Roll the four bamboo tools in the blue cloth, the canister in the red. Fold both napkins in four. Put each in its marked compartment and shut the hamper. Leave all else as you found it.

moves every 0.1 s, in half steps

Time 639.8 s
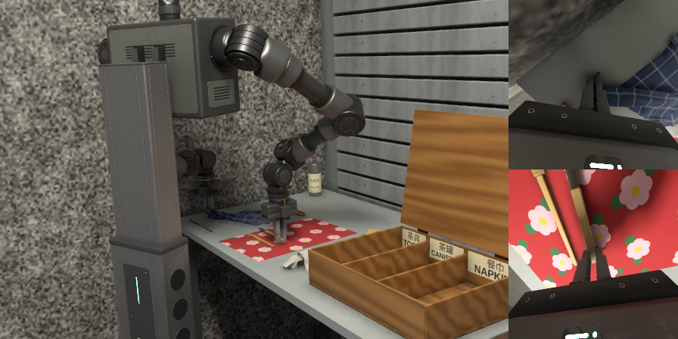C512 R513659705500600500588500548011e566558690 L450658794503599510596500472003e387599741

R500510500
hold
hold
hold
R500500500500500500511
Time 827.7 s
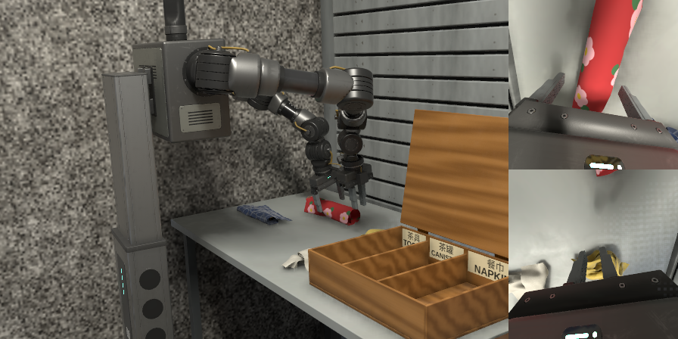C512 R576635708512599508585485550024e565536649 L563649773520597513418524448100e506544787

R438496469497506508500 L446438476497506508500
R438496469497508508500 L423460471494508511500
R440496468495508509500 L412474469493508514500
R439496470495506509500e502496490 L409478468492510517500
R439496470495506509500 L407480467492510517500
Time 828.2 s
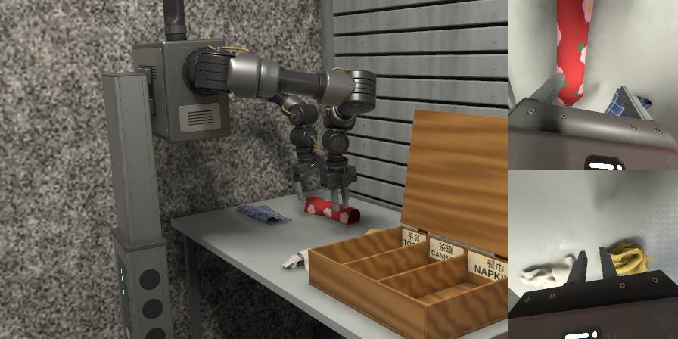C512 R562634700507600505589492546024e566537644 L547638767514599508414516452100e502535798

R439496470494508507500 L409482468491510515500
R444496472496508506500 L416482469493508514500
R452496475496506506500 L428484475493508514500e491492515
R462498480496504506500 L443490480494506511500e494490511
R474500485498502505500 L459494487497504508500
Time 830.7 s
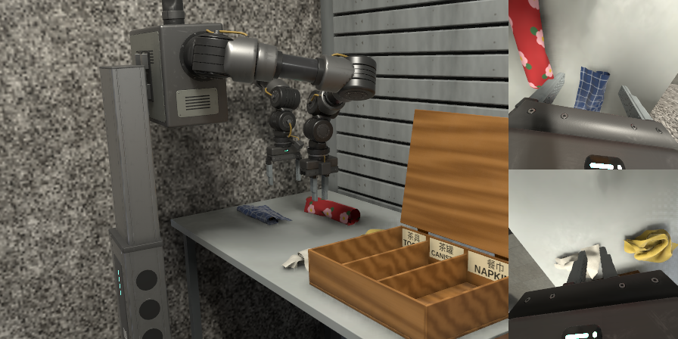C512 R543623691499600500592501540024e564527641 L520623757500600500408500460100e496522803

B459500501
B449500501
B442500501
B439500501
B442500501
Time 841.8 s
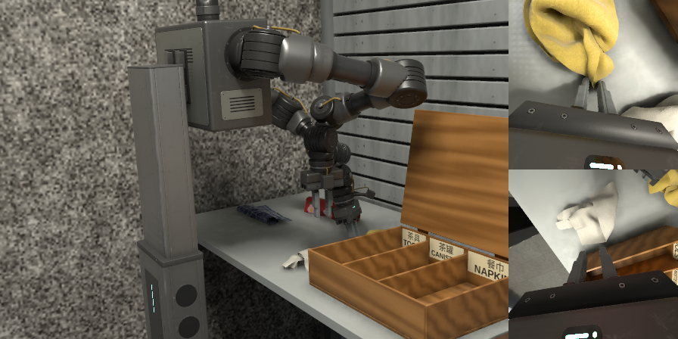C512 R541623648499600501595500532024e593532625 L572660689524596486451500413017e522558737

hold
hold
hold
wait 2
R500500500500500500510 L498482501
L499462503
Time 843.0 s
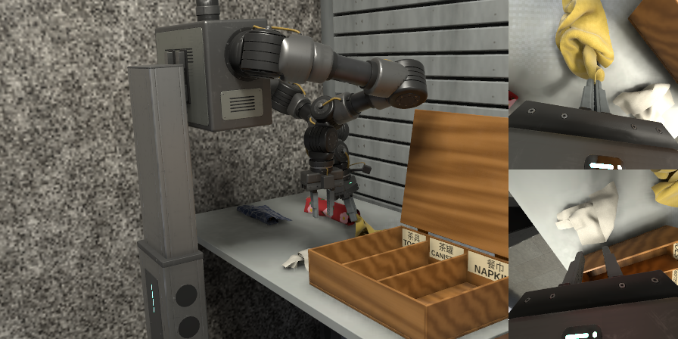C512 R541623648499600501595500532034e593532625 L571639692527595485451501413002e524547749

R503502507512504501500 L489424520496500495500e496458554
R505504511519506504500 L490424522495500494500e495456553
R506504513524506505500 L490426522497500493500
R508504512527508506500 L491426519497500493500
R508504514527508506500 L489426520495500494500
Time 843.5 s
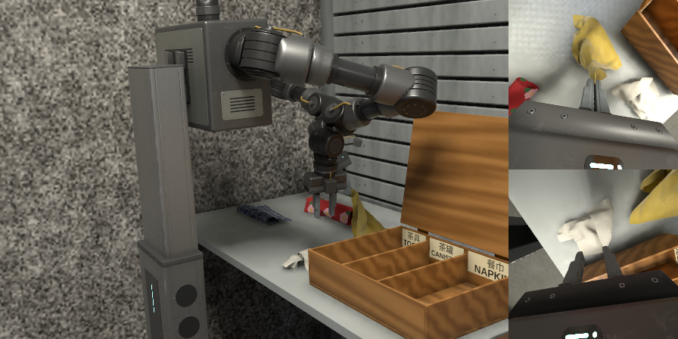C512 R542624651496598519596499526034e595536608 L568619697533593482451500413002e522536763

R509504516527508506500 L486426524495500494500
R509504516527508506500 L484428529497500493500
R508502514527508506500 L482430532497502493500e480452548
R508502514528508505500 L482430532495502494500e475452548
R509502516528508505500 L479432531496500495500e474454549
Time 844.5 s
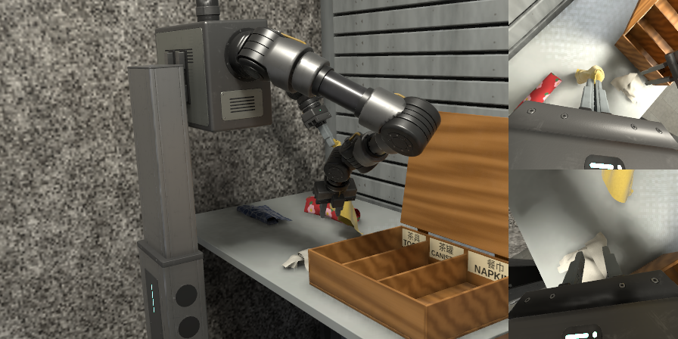C512 R547626659493579561599499512034e579550562 L558583714544586475451500413002e508513787

R509500511524508505500 L481440530498500495500
R508500512523506503500 L484448527498500495500
R506500508519504503500 L487460521
R502500505512504503500 L493472514497500499500
R503500503 L496486506
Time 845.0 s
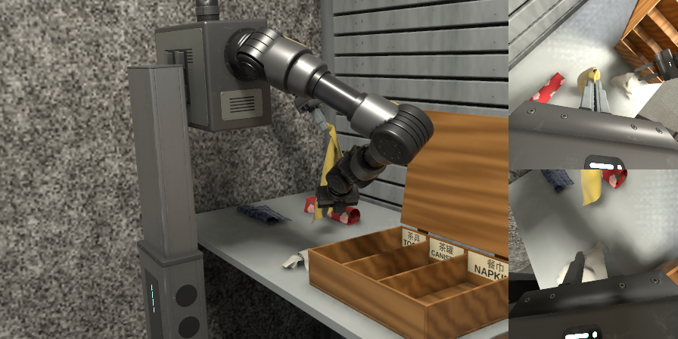C512 R549626661494568573600500508034e573553555 L555572719547584473451500413002e500506794

L499496503
hold
hold
hold
hold
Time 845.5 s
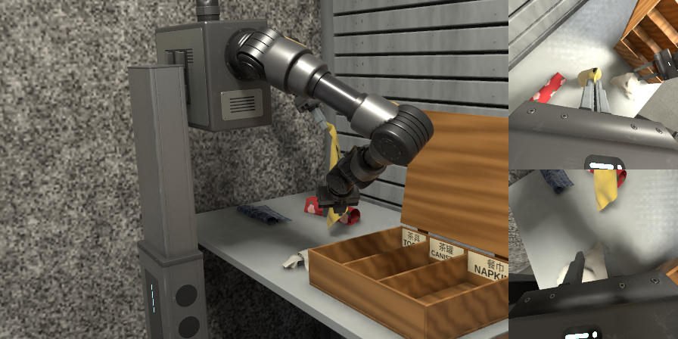C512 R549626661494568573600500508034e573553555 L555572720547584473451500413002e499505794

hold
hold
hold
hold
hold
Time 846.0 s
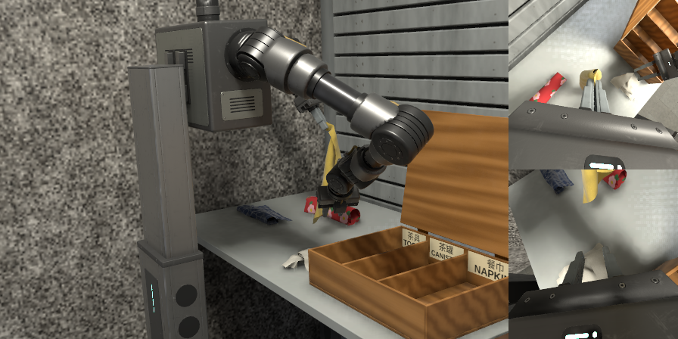C512 R549626661494568573600500508034e573553555 L555572720547584473451500413002e499505794

hold
hold
hold
hold
hold
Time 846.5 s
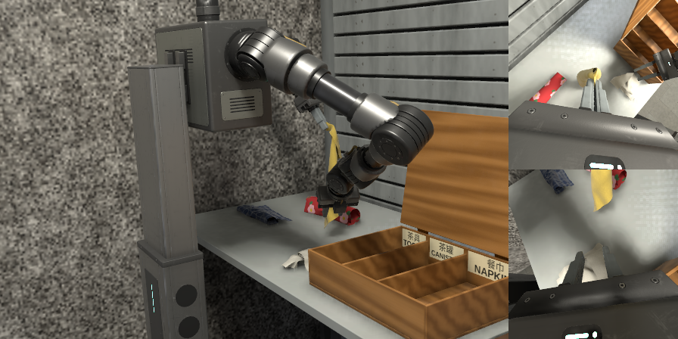C512 R549626661494568573600500508034e573553555 L555572720547584473451500413002e499505794

hold
hold
hold
hold
hold
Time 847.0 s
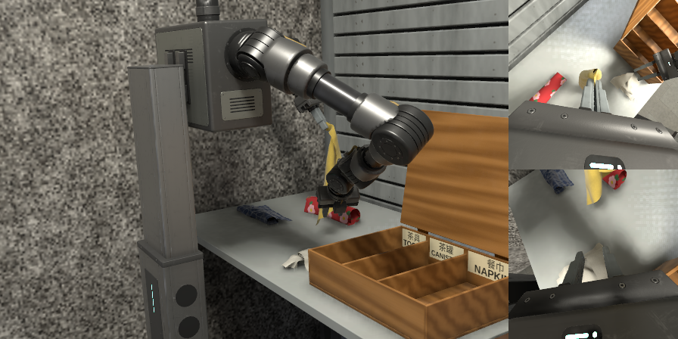C512 R549626661494568573600500508034e573553555 L555572720547584473451500413002e499505794

hold
hold
hold
hold
hold
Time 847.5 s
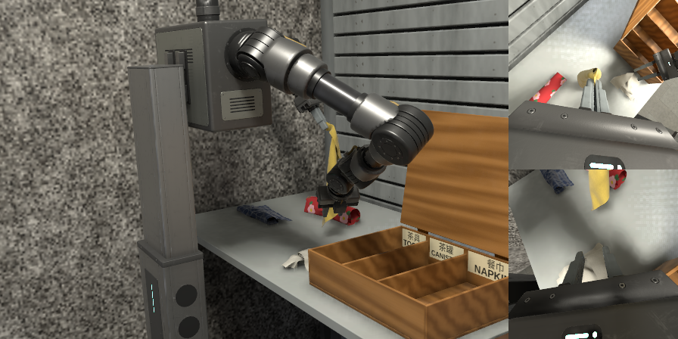C512 R549626661494568573600500508034e573553555 L555572720547584473451500413002e499505794

hold
hold
hold
hold
hold
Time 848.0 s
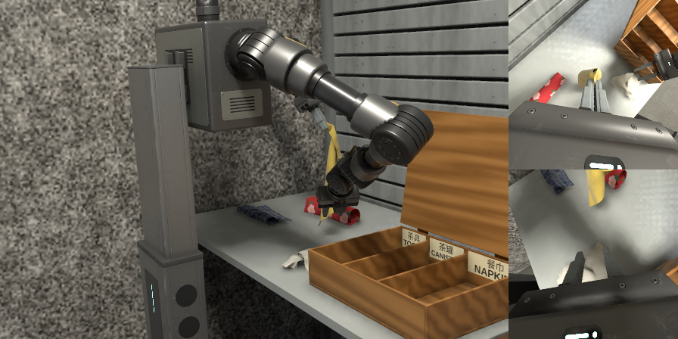C512 R549626661494568573600500508034e573553555 L555572720547584473451500413002e499505794

hold
hold
hold
hold
hold
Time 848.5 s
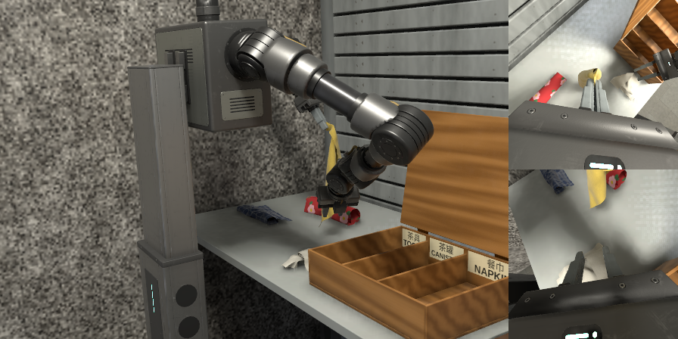C512 R549626661494568573600500508034e573553555 L555572720547584473451500413002e499505794

hold
hold
hold
hold
hold
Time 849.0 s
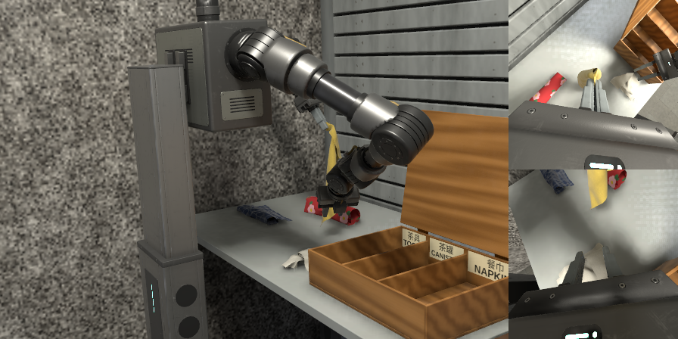C512 R549626661494568573600500508034e573553555 L555572720547584473451500413002e499505794

hold
hold
hold
hold
hold
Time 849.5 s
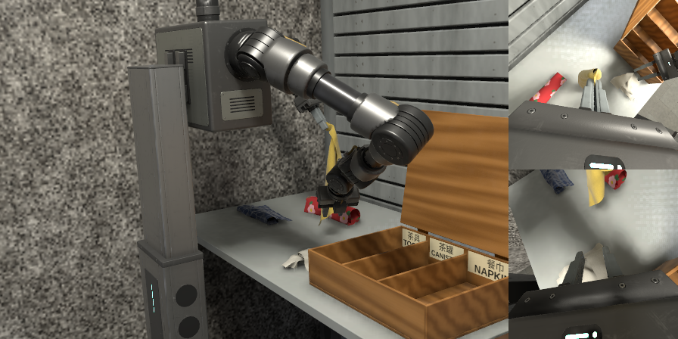C512 R549626661494568573600500508034e573553555 L555572720547584473451500413002e499505794

hold
hold
hold
hold
hold
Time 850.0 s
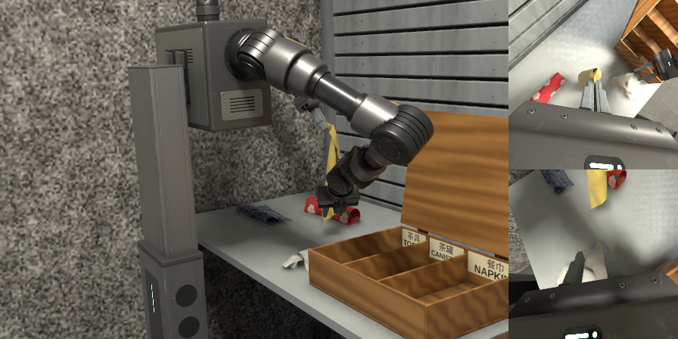C512 R549626661494568573600500508034e573553555 L555572720547584473451500413002e499505794

hold
hold
hold
hold
hold
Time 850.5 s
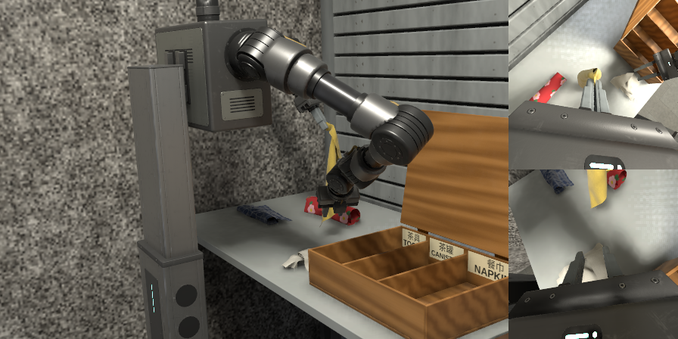C512 R549626661494568573600500508034e573553555 L555572720547584473451500413002e499505794

hold
hold
hold
hold
hold
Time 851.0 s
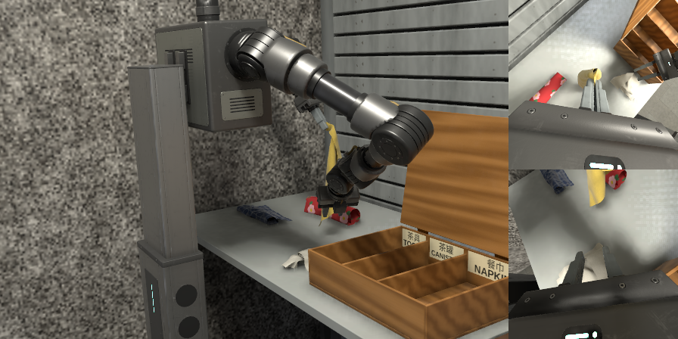C512 R549626661494568573600500508034e573553555 L555572720547584473451500413002e499505794

hold
hold
hold
hold
hold
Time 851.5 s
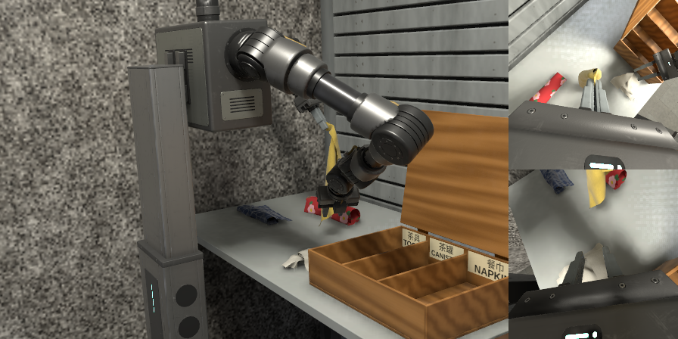C512 R549626661494568573600500508034e573553555 L555572720547584473451500413002e499505794

hold
hold
hold
hold
hold
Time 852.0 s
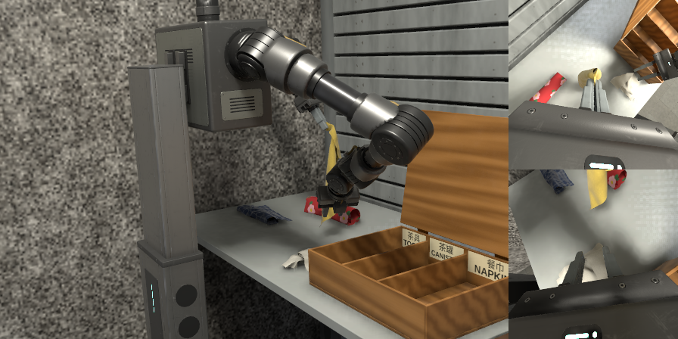C512 R549626661494568573600500508034e573553555 L555572720547584473451500413002e499505794

hold
hold
R497498508504506498506 L498504501
R497498517507512497500 L498510501
R495496524512520497500 L499518503e499510503
R496494530514524496500 L499522503e496514502
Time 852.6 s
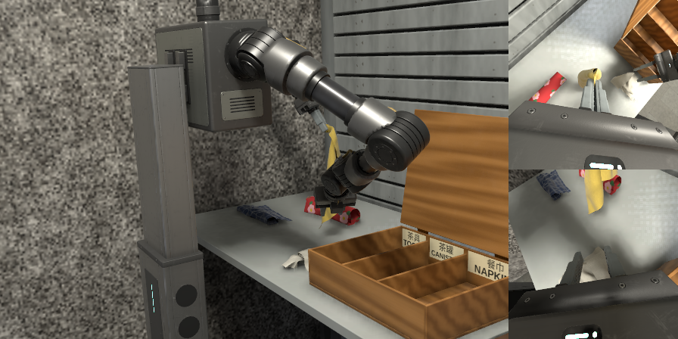C512 R549625664501565576600499500040e570557555 L555574720547584473451500413002e499507794

R495496533514528496500 L497524503e495520504
R497496532514528496500 L496522502e496520502
R498496529515528495500 L500522500e499518498
R496494530515528493500 L501522497
R496494530515528493500 L506520493
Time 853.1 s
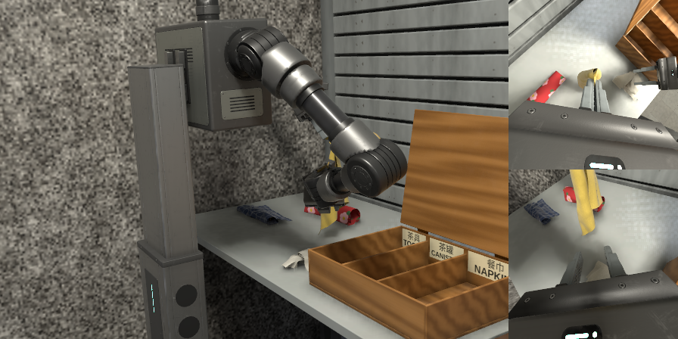C512 R548624672522554581597497476040e558572559 L554580720547584473451500413002e499511795

R496494530515530495500e436568533 L509518490
R498496529515530495500 L510514489
R498496529515528493500 L508512488
R496494530513528494500 L507508490
R495494528514528496500 L504504494
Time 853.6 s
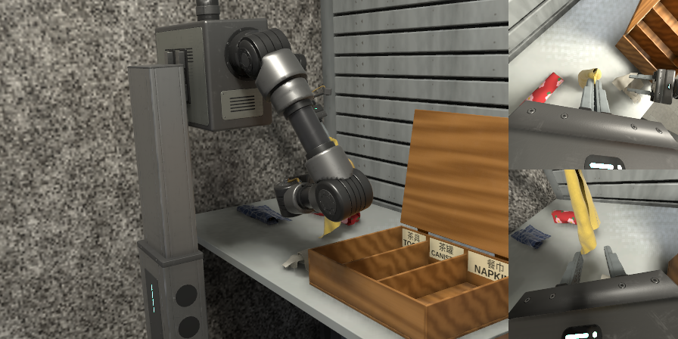C512 R547623680544543579588498452040e541588568 L557584717547584473451500413002e502515792

R495494524514526496500 L501502497
R496496521511524495500
R497498517509518496500
R499498512505512498500
R500498504504506498500
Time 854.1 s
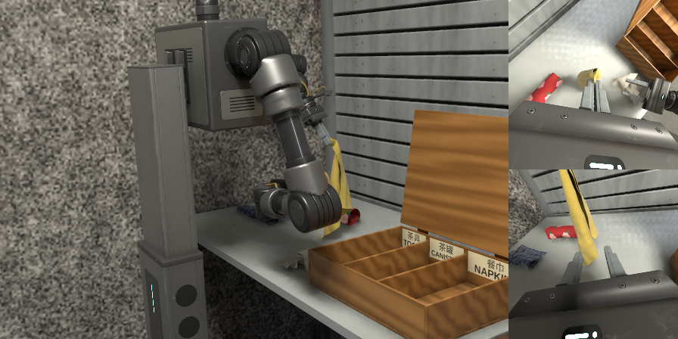C512 R546622685559535573578500437040e527596577 L557584717547584473451500413002e502515792

L502498499
hold
hold
hold
hold
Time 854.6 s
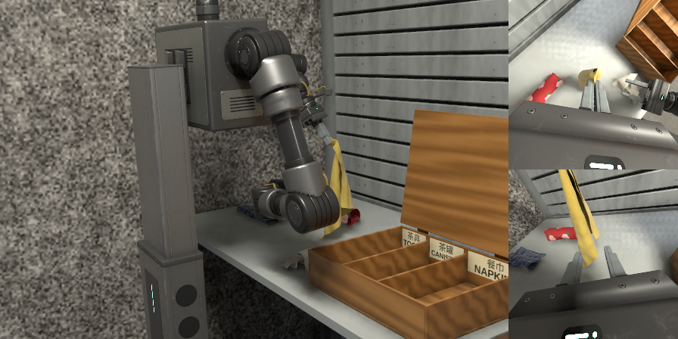C512 R546622685560534573577500437040e526597578 L557584717547584473451500413002e502515792

hold
R501500502
hold
R499500503
hold
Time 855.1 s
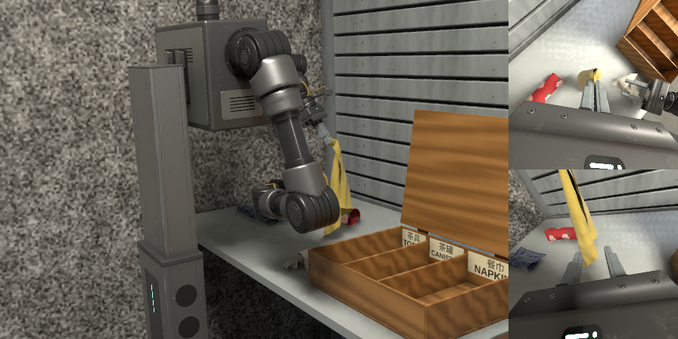C512 R546622685560534573577500437040e526597578 L557584717547584473451500413002e502515792

hold
hold
hold
hold
hold
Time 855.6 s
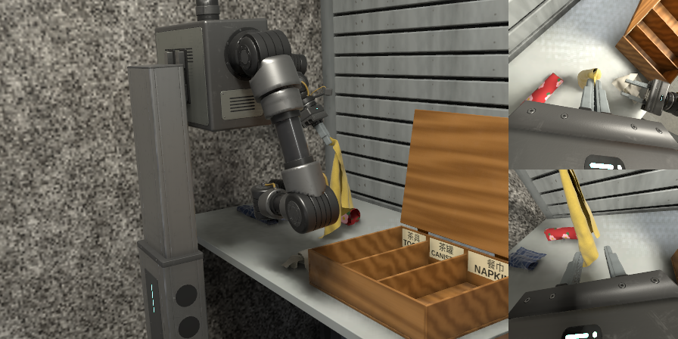C512 R546622685560534573577500437040e526597578 L557584717547584473451500413002e502515792

hold
hold
R508502503497500499486 L499502498
R514504507495498498500 L501502497
R522506510492496497500 L505502496
R525508513489496496500 L505504496
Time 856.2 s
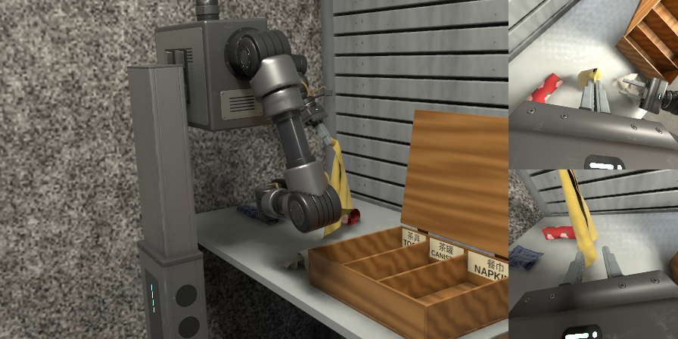C512 R549623687559535573578497438026e528597579 L557584716547584473451500413002e502515792

R528510514487496495500e531496515 L504504494
R528510514487494495500 L504504494
R528510514487494495500 L504504494
R527510512488496497500 L504504494
R525508513489496496500 L504504494
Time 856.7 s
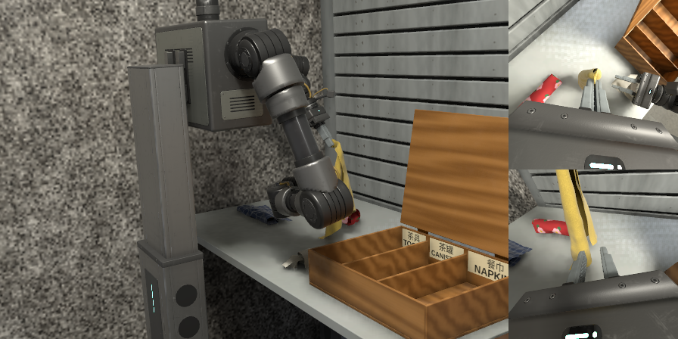C512 R556625690558541571580487442026e536595583 L558585715547584473451500413002e504516790

R522508510489496496500 L502502495
R517506508 L502502495
R511504506496498500500
R505502502497498499500
L500500500
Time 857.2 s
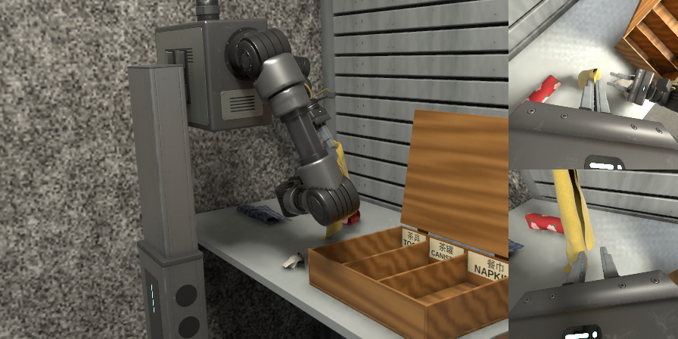C512 R560627692557544570581482445026e539594584 L559586714547584473451500413002e505517790

hold
hold
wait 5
R506504504
R513508510
R518512516
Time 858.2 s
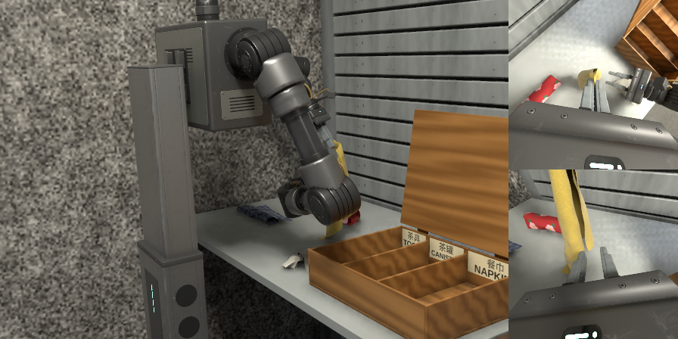C512 R562628693557544570581482445026e540594585 L559586714547584473451500413002e505517790

R519514518
R520516520
R520514520e518496520
R513512518
R507512515
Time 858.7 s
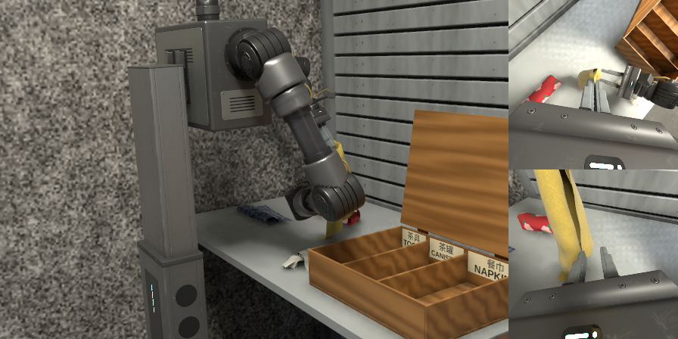C512 R566632698557544570581482445026e543594589 L559586714547584473451500413002e505517790

R501508513
R498506510
R495504509
R494502507
hold
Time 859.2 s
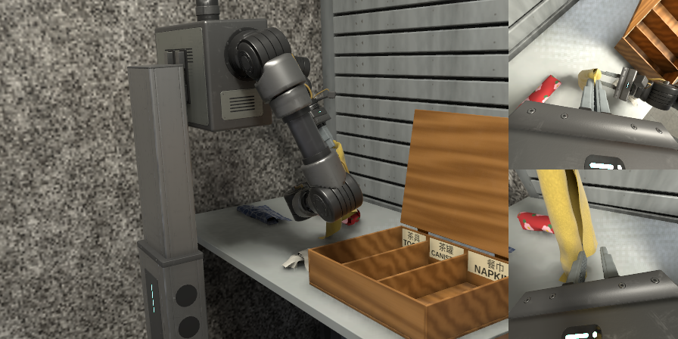C512 R565633701557544570581482445026e542594592 L559586714547584473451500413002e505517790

R498500501
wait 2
R499498494 L498494501
R500494489 L496488502
R500496485 L496486502
R501500487 L496486502
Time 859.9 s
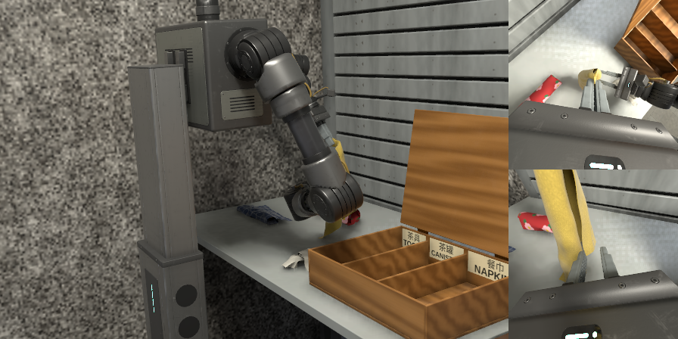C512 R565632699557544570581482445026e542594590 L559584714547584473451500413002e505515790

R500506491 L499486503
R498510496 L499486503
R499508498 L499492503
hold
hold
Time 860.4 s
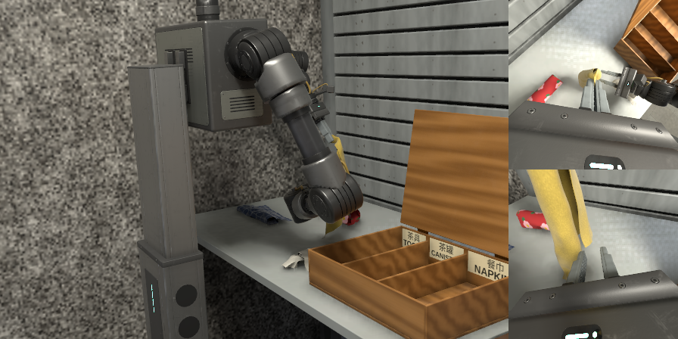C512 R565634698557544570581482445026e542594589 L558582715547584473451500413002e504513790

hold
hold
hold
hold
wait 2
R498496501500504500500
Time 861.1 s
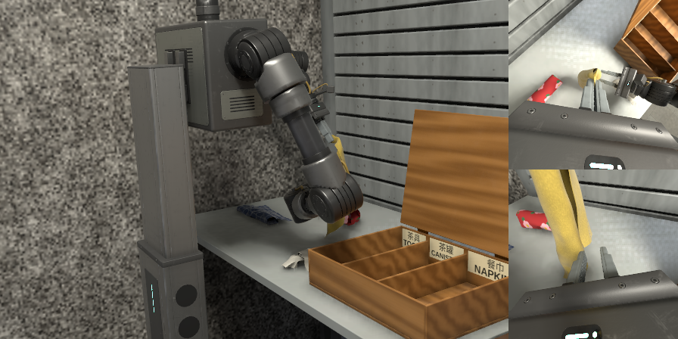C512 R565634698557544570581482445026e542594589 L558582715547584473451500413002e504513790

R496494502500510500500
R495490502500516500500
R493488503500520500500
R493484503500522500500
R495486502497522499500
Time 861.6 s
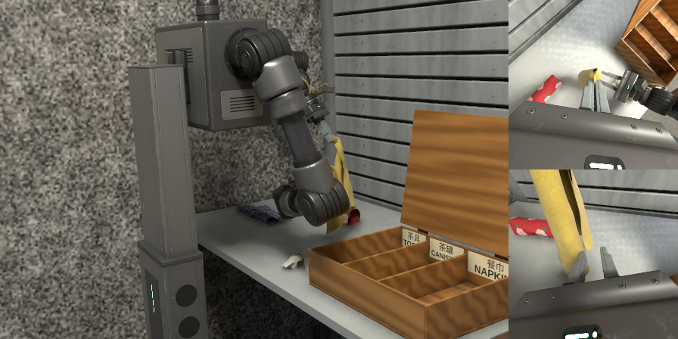C512 R564632698565544563574482436026e534598596 L558582715547584473451500413002e504513790

R497486503497522497500
R498488505494520496500
R498488505493518494500e445512549
R498492505493516494500e445510544
R496494502494514496500e454508534
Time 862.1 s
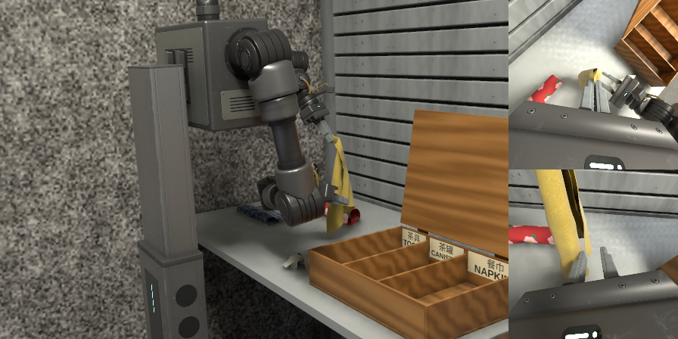C512 R563628699576544547561476424026e521601607 L558582715547584473451500413002e504513790

R498494501497510497500
Re479502512
hold
hold
hold
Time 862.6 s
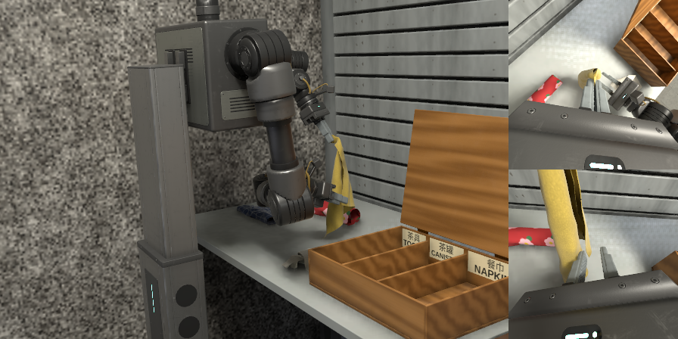C512 R563628700579544543557474422026e516602610 L558582715547584473451500413002e504513790

R500500500
hold
R506502504
R511506506e495500502
R514508507e488502503
R514508507e490502502
R512506508
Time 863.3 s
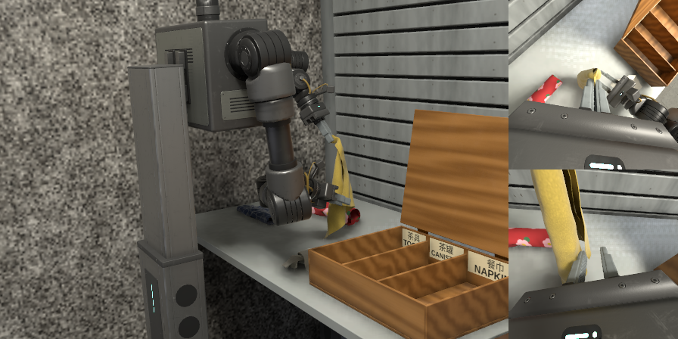C512 R566629701579544543557474422026e515602611 L558582715547584473451500413002e504513790

R511506506
R511504504
R509502500
R504502500
hold
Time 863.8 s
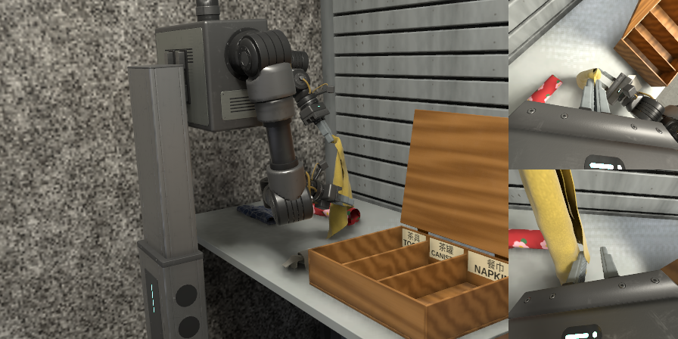C512 R568630702579544543557474422026e516602611 L558582715547584473451500413002e504513790

hold
hold
hold
hold
hold
